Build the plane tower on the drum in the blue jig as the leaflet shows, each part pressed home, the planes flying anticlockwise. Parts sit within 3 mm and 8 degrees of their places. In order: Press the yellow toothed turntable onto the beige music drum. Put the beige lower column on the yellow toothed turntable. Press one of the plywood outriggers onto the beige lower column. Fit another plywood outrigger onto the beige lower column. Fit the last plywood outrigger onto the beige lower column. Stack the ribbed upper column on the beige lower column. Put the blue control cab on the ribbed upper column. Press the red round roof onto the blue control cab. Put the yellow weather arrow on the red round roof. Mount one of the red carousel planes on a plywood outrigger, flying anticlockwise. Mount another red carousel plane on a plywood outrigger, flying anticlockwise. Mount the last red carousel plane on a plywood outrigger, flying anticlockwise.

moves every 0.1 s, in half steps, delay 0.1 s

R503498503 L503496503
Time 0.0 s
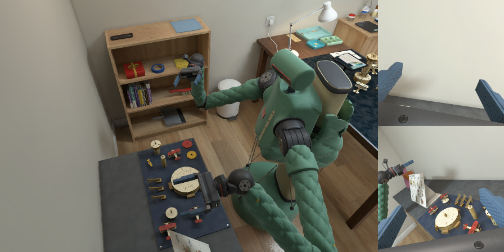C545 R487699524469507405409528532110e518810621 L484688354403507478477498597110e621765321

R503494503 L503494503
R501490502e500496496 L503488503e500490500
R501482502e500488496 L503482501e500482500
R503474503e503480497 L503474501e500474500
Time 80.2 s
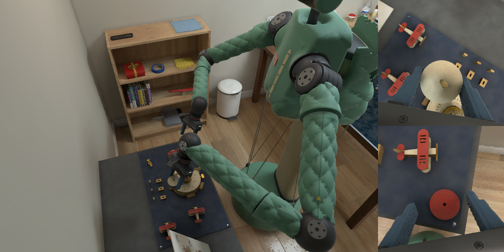C545 R488768493466590472437500577073e524723633 L476735402464590476444500583052e589691329

L538440605502536499500
L536456598502534499500
L532474584500530500500
L524496563500522500500e475518514
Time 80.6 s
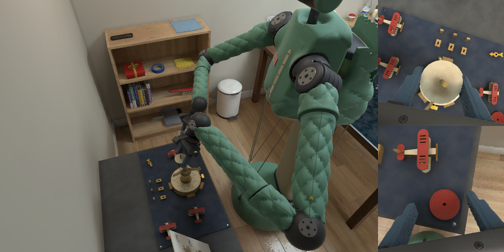C545 R487768493466589472437500577073e524723633 L484724422460591486466500594052e583693331

L518512540500514500500
L508518521502508499500
L505518509
hold
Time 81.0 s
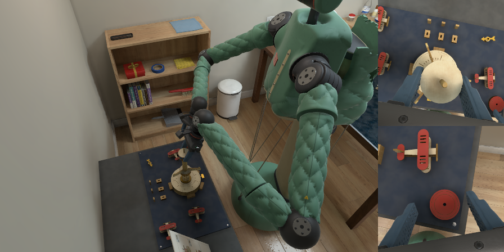C545 R487768493466590472437500577073e524723633 L486727429460591490475500597052e581695333

L503500501
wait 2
L501498504
L500502504498500501500
L500504504
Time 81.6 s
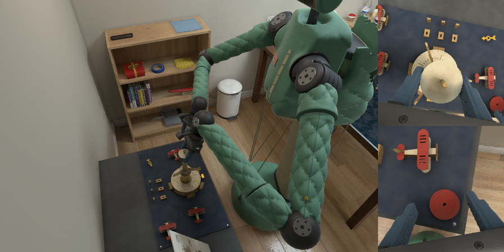C545 R487768493466590472437500577073e524723633 L486728429460591490475499597052e581696333

L501506502
L503508501
L503508501
L503508503
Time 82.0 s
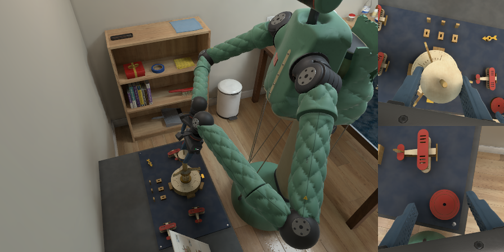C545 R487768493466590472437500577073e524723633 L486730429459591490475500597052e581697333

L503506503
L503508501
L501508502
L501508502
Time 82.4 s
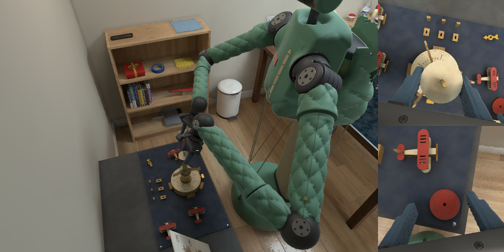C545 R488768493466590472437500577073e524723633 L486732429459591490475500597052e581697333

L503508501
L501512502
L501516502
L501520502
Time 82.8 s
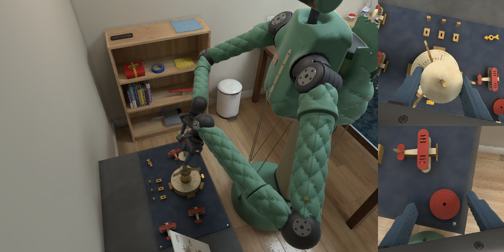C545 R488768493465589472437500577073e524723633 L486733429459590490475500597052e582697333

L500524500
L501498502500500500500
hold
L501494502
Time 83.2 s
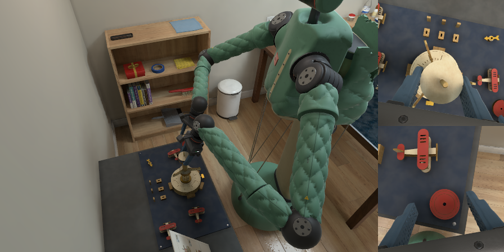C545 R488768493466590472437500577073e524723633 L486733429458590489475500597053e582698334

L503494503500500500500
hold
hold
R503516501 L505494502499500498500
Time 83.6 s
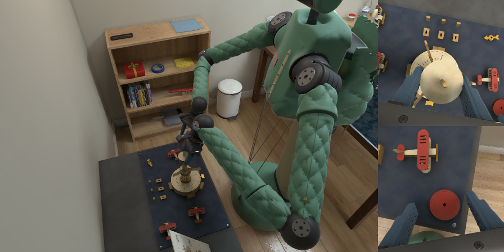C545 R487768493466590472437500577073e524723633 L486733429459590490475500597052e582698334

R501534502
R503554501
R503560503 L503496501500500500500
R503550503
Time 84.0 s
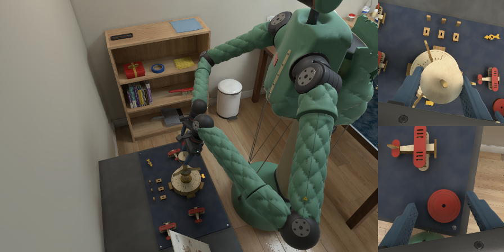C545 R487775493466590472437500577073e526725633 L486733429459591490475500597052e582698334

R501526502
R501510502
hold
hold
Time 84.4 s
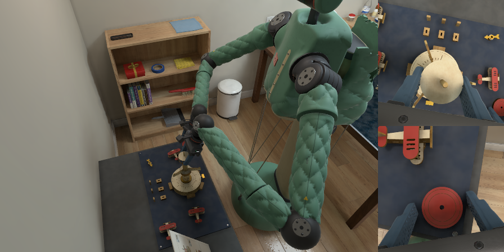C545 R487782493466590472437500577073e528728632 L486733429459591490475500597052e582698333

R503496501500500500460 L501496502500500500518
R503496501500500500460
R501496502500500500460
R501498502 L503496503
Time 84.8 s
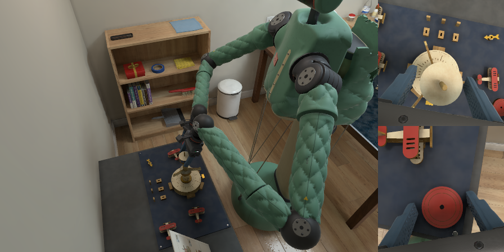C545 R488782493466590472437500577073e528728632 L486733429459591490475500597070e582698333

hold
R503498501500500500460
R503498501500500500490
R503498501500500500490
R501498502500500500490
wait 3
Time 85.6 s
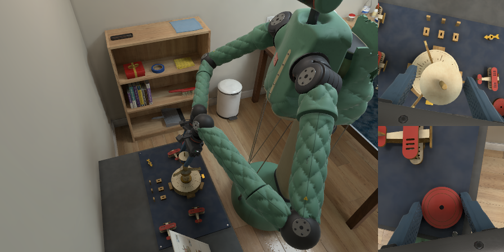C545 R487782493466590472437500577058e528728632 L486733429459591490475500597070e582698334

hold
R502488499 L503488501
R503474497e487488494 L503476501
R503448492e477478492 L501454502
R503424486500498500500e469474486 L503434501500500500497
R500398478e459468477 L504416494
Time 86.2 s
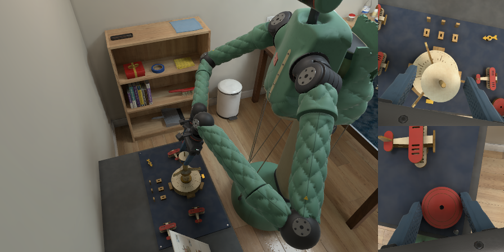C545 R488775491466590472437500577058e525725631 L486727429459591490475500597070e580695333

R502382471500498500500e454462469 L509412484500500500493
R502376467500496500500e449456462 L513432467500502500500
R503376463e447454456 L520464452499504498494
R502382450500496500500 L523512438
